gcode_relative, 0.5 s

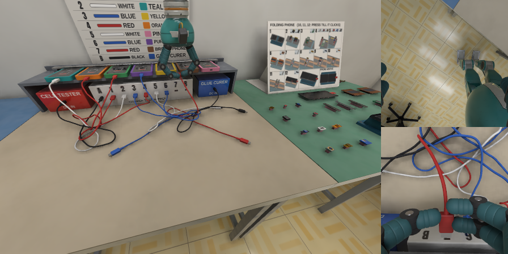R 484 -338 122, 3 -2 -100, 49 87 -1, 7, tips 0 -12 129, 12 10 129, -12 15 131. L 346 331 490, 0 0 -100, 0 -100 0, 126, tips 0 75 145, 12 -74 147, -12 -74 147. Base. Head -46 39. Camera 168 -61 256, 54 -56 -63, -72 -70 0

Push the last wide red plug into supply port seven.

T1 G91 G1 X32.6 Y-17.7 Z-71.7 A0.1 B-0.3 C0.4 S0.1
